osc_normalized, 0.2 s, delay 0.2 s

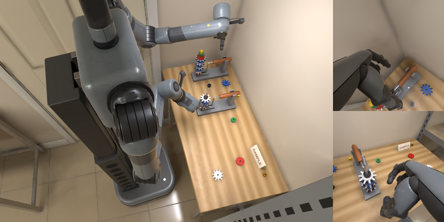R 355 31 168, 24 42 -88, 59 -78 -21, 17, tips 17 23 108, 26 69 109, 6 44 75, -13 40 67. L 594 267 276, 1 -29 -96, -36 -90 26, 55, tips 17 2 124, 28 -95 126, 6 -44 75, -13 -40 66. Base. Camera 72 -495 1129, 13 47 -87, 95 -30 -2

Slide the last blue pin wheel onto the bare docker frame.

[0.000, 0.000, 0.000, 0.000, 0.000, 0.000, 0.65, 0.000, 0.000, 0.000, 0.000, 0.000, 0.000, 0.000, 0.000, 0.000, 0.000, 0.000, 0.000, 0.008, -0.045, -0.047, -0.002, 0.050, -0.236, -0.15, 0.000, 0.000, 0.000, 0.000, 0.000, 0.000, 0.000, 0.000, 0.000, 0.000, 0.000, 0.000, 0.000, 0.000, 0.000]
